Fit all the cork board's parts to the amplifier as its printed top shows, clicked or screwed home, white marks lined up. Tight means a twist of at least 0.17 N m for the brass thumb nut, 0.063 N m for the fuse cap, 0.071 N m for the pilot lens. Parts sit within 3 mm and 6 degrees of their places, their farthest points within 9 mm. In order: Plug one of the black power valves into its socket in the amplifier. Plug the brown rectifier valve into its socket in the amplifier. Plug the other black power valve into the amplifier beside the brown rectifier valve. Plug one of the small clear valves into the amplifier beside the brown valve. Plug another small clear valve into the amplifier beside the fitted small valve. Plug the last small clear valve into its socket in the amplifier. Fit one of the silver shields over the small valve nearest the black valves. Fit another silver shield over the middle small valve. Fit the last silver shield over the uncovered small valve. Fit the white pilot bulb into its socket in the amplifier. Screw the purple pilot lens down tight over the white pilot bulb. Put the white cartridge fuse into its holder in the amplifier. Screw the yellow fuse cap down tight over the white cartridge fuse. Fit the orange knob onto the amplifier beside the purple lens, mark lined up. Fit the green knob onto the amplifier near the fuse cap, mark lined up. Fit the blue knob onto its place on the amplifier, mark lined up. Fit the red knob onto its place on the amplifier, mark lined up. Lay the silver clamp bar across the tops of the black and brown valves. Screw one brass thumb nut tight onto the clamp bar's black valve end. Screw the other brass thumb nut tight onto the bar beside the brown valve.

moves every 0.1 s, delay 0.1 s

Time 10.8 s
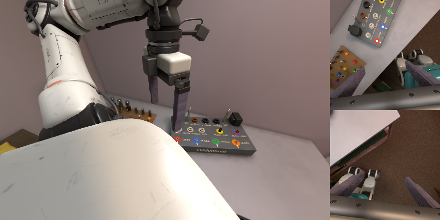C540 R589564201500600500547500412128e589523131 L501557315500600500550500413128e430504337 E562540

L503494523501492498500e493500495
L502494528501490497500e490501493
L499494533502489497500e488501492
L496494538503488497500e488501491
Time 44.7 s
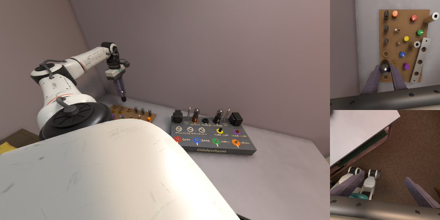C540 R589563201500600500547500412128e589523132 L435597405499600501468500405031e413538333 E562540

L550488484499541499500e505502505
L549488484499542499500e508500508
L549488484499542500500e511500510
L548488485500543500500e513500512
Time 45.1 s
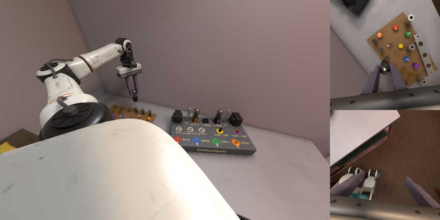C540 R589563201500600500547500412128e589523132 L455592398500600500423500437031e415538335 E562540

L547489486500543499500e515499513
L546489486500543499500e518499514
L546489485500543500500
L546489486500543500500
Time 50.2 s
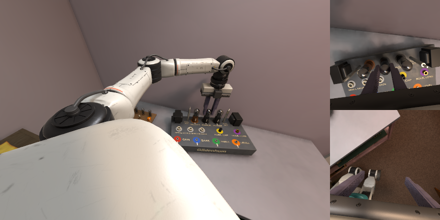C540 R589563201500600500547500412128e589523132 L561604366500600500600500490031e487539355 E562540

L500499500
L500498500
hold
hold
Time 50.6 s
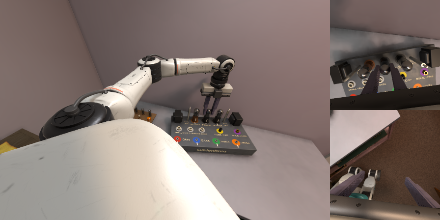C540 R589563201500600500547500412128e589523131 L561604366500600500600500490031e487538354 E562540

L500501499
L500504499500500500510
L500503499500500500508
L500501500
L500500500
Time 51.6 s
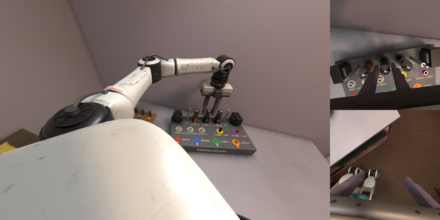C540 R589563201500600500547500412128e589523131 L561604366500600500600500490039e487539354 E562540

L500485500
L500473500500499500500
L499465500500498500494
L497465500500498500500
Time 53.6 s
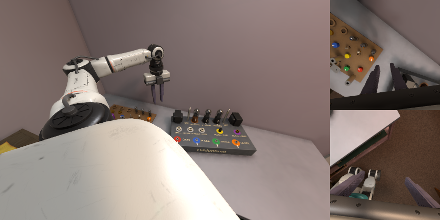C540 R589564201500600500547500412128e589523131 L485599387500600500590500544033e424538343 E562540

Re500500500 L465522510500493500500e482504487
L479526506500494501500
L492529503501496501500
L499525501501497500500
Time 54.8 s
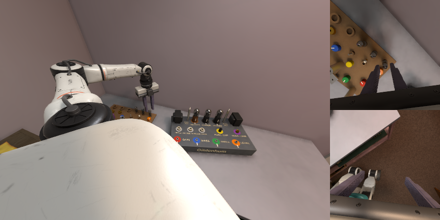C540 R589563201500600500547500412128e589523131 L475620390500600500584500554033e420539340 E562540

L500514500
L500509500
L500505500
hold
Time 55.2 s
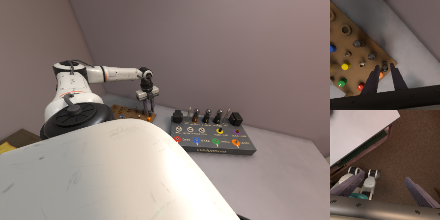C540 R589563201500600500547500412128e589523131 L475624390500600500584500554033e421539341 E562540

hold
L500499500500500500467
L500500500
hold
hold
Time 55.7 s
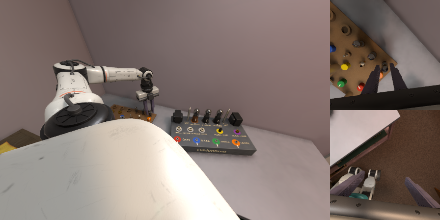C540 R589563201500600500547500412128e589523131 L475624390500600500584500554019e421539341 E562540

hold
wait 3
L500493500
L500484500
L500473500
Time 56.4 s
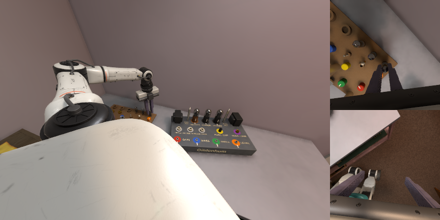C540 R589563201500600500547500412128e589523131 L475623390500600500584500554019e421539341 E562540

L500464500e496502496
L502463499e498503497
L506467496e501502501
L518472490
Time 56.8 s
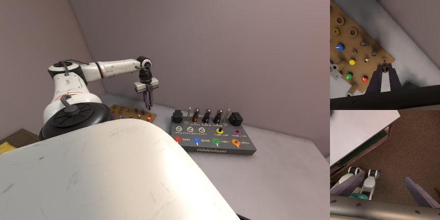C540 R589563201500600500547500412128e589523132 L475609390500600500584500554019e419539339 E562540

L532477483
L541482478
L545486475
L546488474
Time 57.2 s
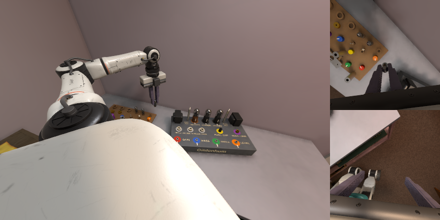C540 R589564201500600500547500412128e589523131 L488599383500600500584500554019e425539343 E562540

L546489474
L546489475
L546489475
L546489475
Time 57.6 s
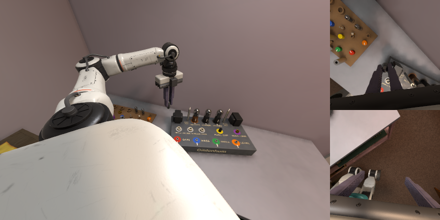C540 R589564201500600500547500412128e589523131 L508593372499600500584500554019e437538350 E562540

L546489475e540493511
L546489475e542492509
L546489475e542491506
L546490475e544494504
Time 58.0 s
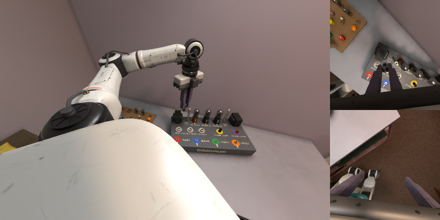C540 R589564201500600500547500412128e589524131 L531588359499600500584501554019e460534356 E562540

L544492476e543494501
L537501479
L528508485
L516520492
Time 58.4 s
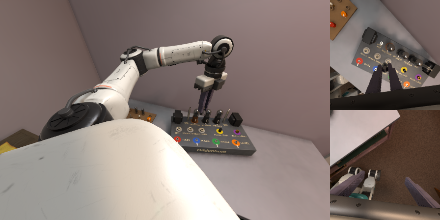C540 R589564201500600500547500412128e589523131 L547586350499600500584501554019e474532356 E562540

L506531497
L501538499
L499539500500499499500
L499531501
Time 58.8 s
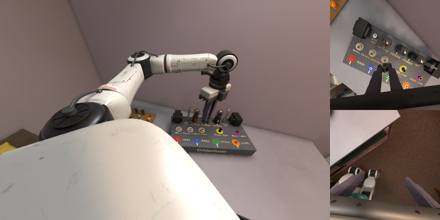C540 R589564201500600500547500412128e589523131 L552601348500600500584500554019e477538356 E562540

L500519501
L500509500
hold
L500500500
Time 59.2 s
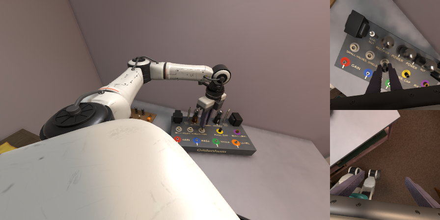C540 R589564201500600500547500412128e589523131 L551608348500600500584500554019e477540356 E562540

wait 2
L500502500
L500504500
L500504500
L500504500
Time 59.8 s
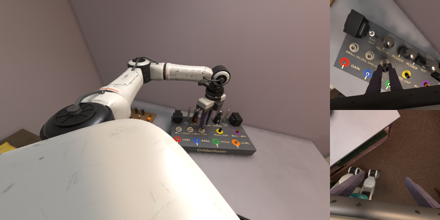C540 R589564201500600500547500412128e589523131 L551609348500600500584500554019e477540356 E562540

L500504500
L500504500
L499507500
L499509500
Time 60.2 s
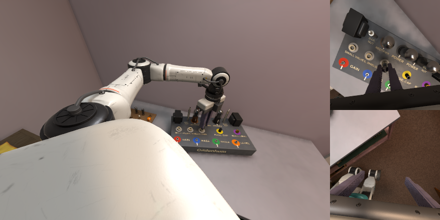C540 R589564201500600500547500412128e589523132 L552610348501600500584499554019e477541356 E562540

L499511500
L499513500
L499514500
L498515501
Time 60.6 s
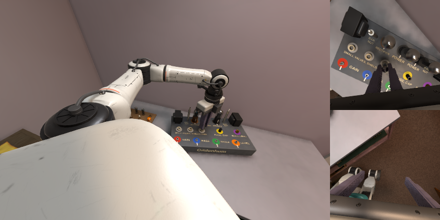C540 R589564202500600500547500412128e589524132 L551612348501600500584499554019e477541356 E562540

L498516501
hold
hold
L499511500
L499507500
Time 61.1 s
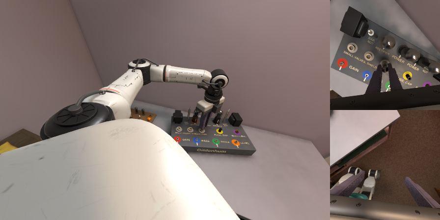C540 R589564202500600500547500412128e589524132 L552612349501600500584499554019e477542357 E562540

L500504500500500501500
L500501500
L500499500
L500498500
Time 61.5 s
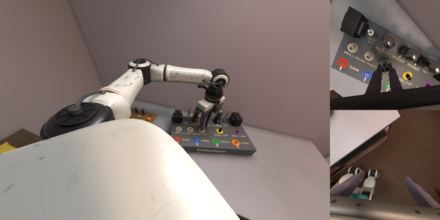C540 R589564201500600500547500412128e589523131 L551612348500600500584500554019e477541356 E562540

hold
L500497500
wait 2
L500501500
L500504500500500500510
L500503500500500500509
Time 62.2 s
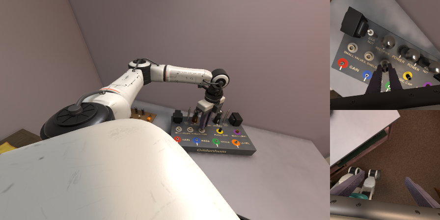C540 R589564202500600500547500412128e589523132 L552612348500600500584500554019e477542356 E562540

L500501500e501497500
L500500500
hold
L499500500
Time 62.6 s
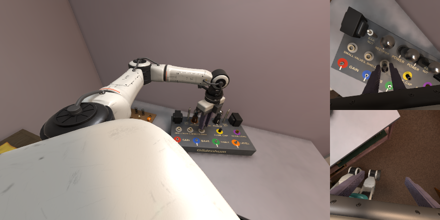C540 R589564201500600500547500412128e589524131 L551612348500600500584500554028e477541356 E562540

hold
hold
hold
L500494500
L500485500
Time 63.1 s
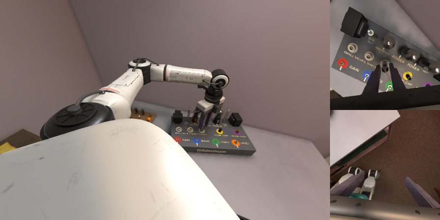C540 R589564201500600500547500412128e589524131 L551612348500600500584500554028e477541356 E562540

L500473500
L500464500500499500505
L500460500500497500500
L499460500500497500500
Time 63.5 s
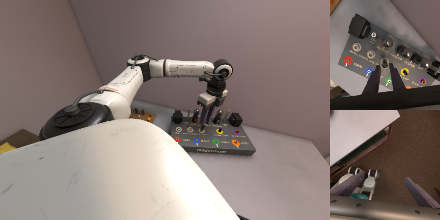C540 R589564201500600500547500412128e589524131 L551599348500600500583500555028e477536356 E562540

L494469503500498501500
L486479507500497501500
L473490514500496500500
L462498520500496500500
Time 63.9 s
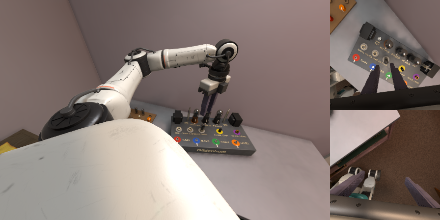C540 R589564201500600500547500412128e589524131 L548587350500600500581500558033e475534356 E562540

L456504523500495500500
L455507523500494500500
L455508524500494500500
L455509524500494501500
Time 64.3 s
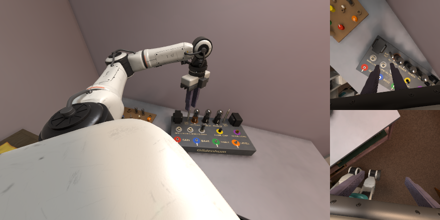C540 R589564201500600500547500412128e589524131 L528588360501600500576499565033e451536355 E562540

L454509524500494501500
L454508524500494501500
L455508524500493500500
L455509524500493500500e468505485
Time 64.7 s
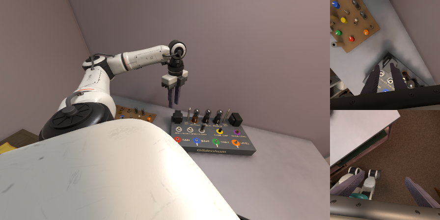C540 R589564201500600500547500412128e589524131 L507592371500600500569500572033e434538349 E562540

L454509524500494501500e471506484
Re501501501 L454508524500494501500e475505485
L455508523500494500500e477503485
L455509523500494500500e480502485
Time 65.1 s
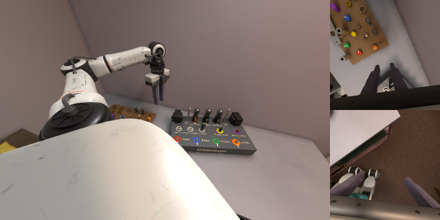C540 R589563201500600500547500412128e589524132 L487595381501600500562500579033e422539342 E562540

L455510524500494501500e483502487
L457512523501495501500e487501489
L464516519501496501500e490502491
L473520514500497500500
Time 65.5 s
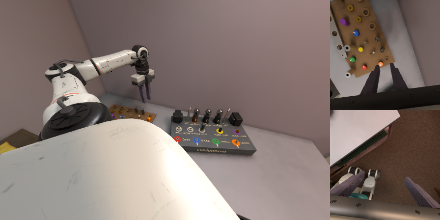C540 R589564201500600500547500412128e589524132 L468600391500600500555500584033e416540337 E562540

L485526508500497500500
L495529503
L499524501501498500500
L500517500
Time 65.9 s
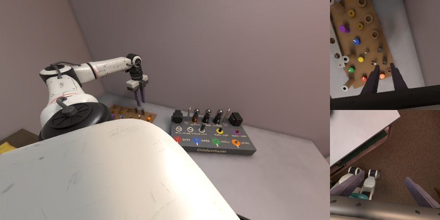C540 R589563201500600500547500412128e589524132 L462612394500600500552500585033e415540336 E562540

L500509500
hold
hold
hold
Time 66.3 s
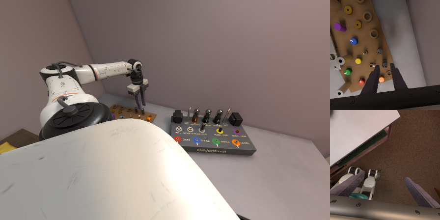C540 R589563201500600500547500412128e589524132 L462615394500600500551500586033e415540336 E562540

L501506499
L501513499
L501517499
L501517500
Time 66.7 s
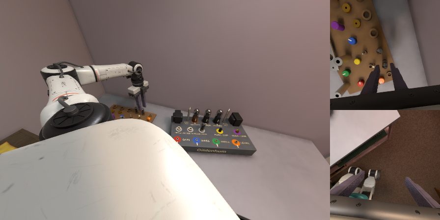C540 R589563201500600500547500412128e589524132 L462620394500600500551500586033e416540336 E562540

L500514500
L500510500
hold
L500501500
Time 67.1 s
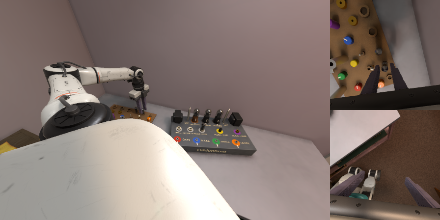C540 R589563201500600500547500412128e589524132 L462624394500600500551500586033e417539337 E562540

L499500500500500500467
hold
L500501500
hold
hold
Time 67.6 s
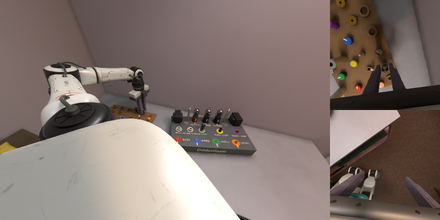C540 R589563201500600500547500412128e589524132 L462625394500600500551500586019e417539337 E562540

hold
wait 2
L500493500e499505498
L500485500e498503499
L500476500e497501497
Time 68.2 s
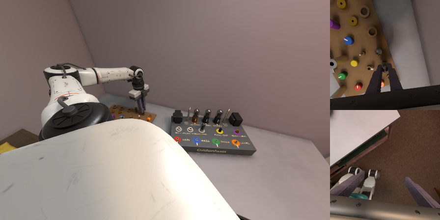C540 R589564201500600500547500412128e589524132 L462622394501600500551499586019e416540336 E562540

L500469499
L505468497
L512473492
L524477485
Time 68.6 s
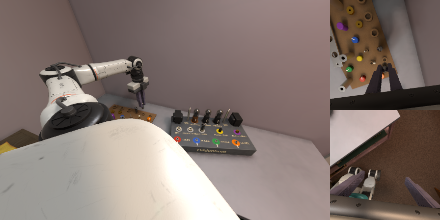C540 R589564201500600500547500412128e589524132 L465609392500600500551499586019e415540336 E562540

L535480479
L541484475
L542486474
L542487474
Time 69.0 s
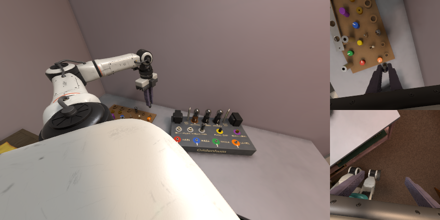C540 R589564201500600500547500412128e589524132 L482601382500600501551500586019e420539340 E562540

L543488473
L543488473
L543488474
L542488474
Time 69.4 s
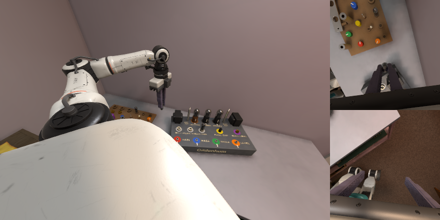C540 R589564201500600500547500412128e589524132 L501595371500600501551500586019e430538347 E562540

L542488474
L543488474
L543488474
Re500500501 L542489474e540492511
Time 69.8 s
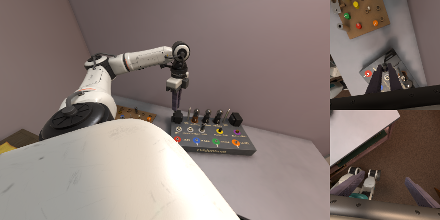C540 R589564201500600500547500412128e589524132 L520590359500600500551500586019e446537353 E562540

L540492475e538489508
L534498480e532493505
L525507484e526499503
L515518491
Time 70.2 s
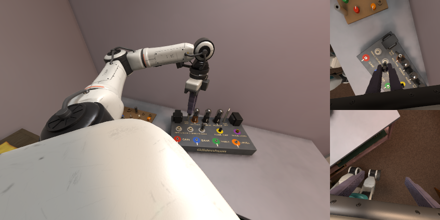C540 R589563201500600500547500412128e589523132 L534589350500600500551500586019e461533356 E562540

L506528497
L501535500
L500535500
L500528500
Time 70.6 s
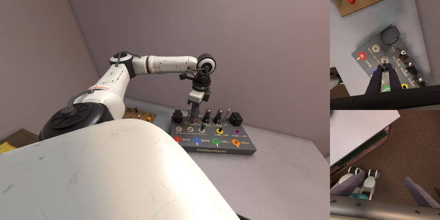C540 R589563201500600500547500412128e589524132 L536601349500600500551500586019e462536356 E562540

L500518500
L500508500
hold
hold
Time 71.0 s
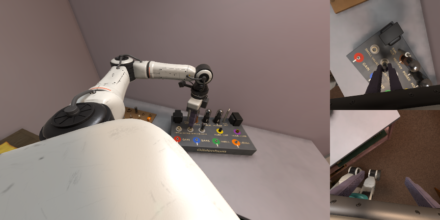C540 R589563201500600500547500412128e589524132 L536608349500600500551500586019e461539356 E562540

L500502500
L499504500
L499505500
L500504500
L500504500
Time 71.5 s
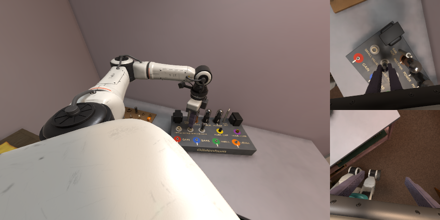C540 R589563201500600500547500412128e589524132 L536609349500600500551500586019e461539356 E562540

L500504500
L500506500
L499509500
L499511500
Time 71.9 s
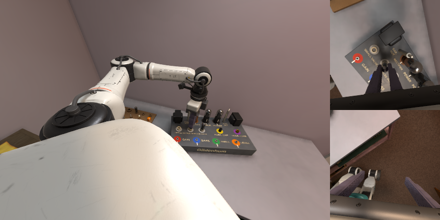C540 R589563202500600500547500412128e589524132 L536610349500600500551500586019e461539357 E562540

L499513500
L499514500
L498515500
L498516500
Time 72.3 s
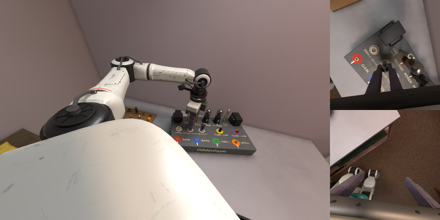C540 R589563202500600500547500412128e590524132 L536612350501600500551499586019e461540357 E562540

hold
hold
L499511500
L499507500
L500504500
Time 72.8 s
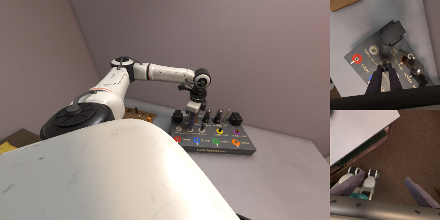C540 R589563201500600500547500412128e589524132 L536611349501600500551499586019e461540357 E562540

L500500500500499501500
L500499500
L500498500
hold
L500497500
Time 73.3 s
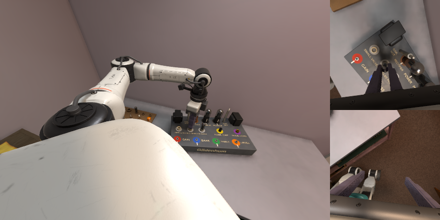C540 R589563201500600500547500412128e589524132 L536611349500600500551500586019e461540356 E562540

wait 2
L500501500
L500504500500500500510
L500503500500500500509
L500501500
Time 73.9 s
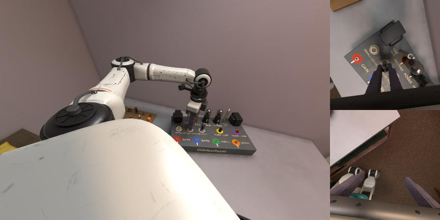C540 R589563201500600500547500412128e589524132 L536612349500600500551500586019e461540357 E562540

L500500500
hold
hold
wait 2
L500494500
